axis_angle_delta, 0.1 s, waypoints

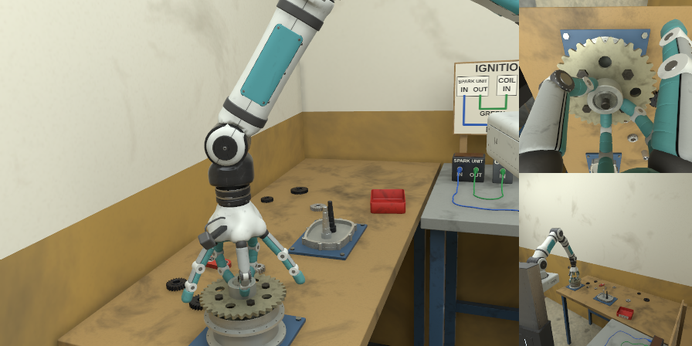R 610 21 115, 0 0 -100, 30 -95 0, 43, tips 0 -30 146, 98 -32 141, 17 23 146, -16 24 146, -98 -32 141. Camera 449 840 540, 13 -95 -27, -99 -12 -8

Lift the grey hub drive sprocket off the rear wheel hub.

position: -0.3 -0.4 5.3; rotation: 0.47 -0.74 -0.48 0.7; gripper: 2.8; thumb: 0.0 3.2 -1.9; index: -0.7 0.3 0.3; middle: -1.7 -2.2 -1.5; ring: 1.5 -2.3 -1.5; little: 0.7 0.3 0.3
